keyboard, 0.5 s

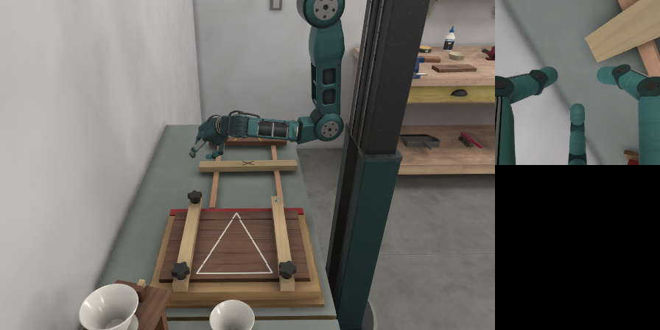R -169 631 1142, -53 80 28, 29 48 -83, 50, tips 0 -34 152, 29 17 153, -29 17 152. Base. Camera 739, 0 52 86, 100 1 0

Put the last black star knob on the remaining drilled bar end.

> d52 f16 w132 i6 e13 l1 x1
